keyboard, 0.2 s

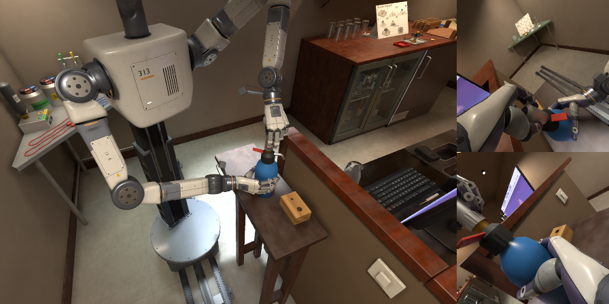R 137 711 665, 73 8 68, 68 0 -73, 89, tips 15 -3 125, 21 103 124, 4 99 126, -12 101 123, -28 105 101. L 136 543 661, 0 100 0, -13 0 99, 26, tips 15 -26 124, 24 -66 125, 6 -67 125, -10 -40 64, -21 -39 58. Base. Camera 820, -2 66 75, 100 3 0

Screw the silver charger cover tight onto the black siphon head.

R> x15 L> a1 s1 e12 x15 index 0 1 -1 ring 0 0 -1 little 1 -1 -1
